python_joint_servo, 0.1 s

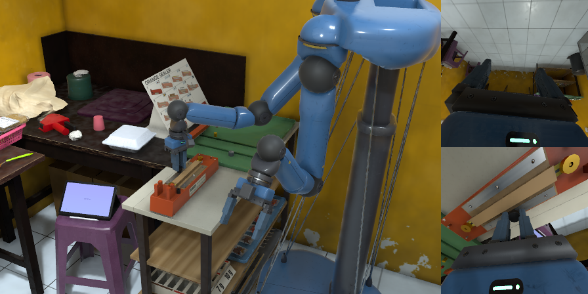R joints -34 38 67 -1 -105 65, 554 96 94, 1 -1 -100, 52 85 0, 23. L joints 66 -7 145 0 -104 0, 228 544 198, 23 51 -83, -91 41 0, 94. Torso joints 620. Base. Camera 43 1523 932, 21 -87 -45, -97 -25 2
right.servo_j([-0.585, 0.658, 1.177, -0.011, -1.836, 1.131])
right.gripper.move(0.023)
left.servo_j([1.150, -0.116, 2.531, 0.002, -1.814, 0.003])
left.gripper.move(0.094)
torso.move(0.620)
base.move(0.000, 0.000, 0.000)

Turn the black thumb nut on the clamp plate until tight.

right.servo_j([-0.581, 0.658, 1.177, 0.000, -1.838, 1.601])
right.gripper.move(0.000)
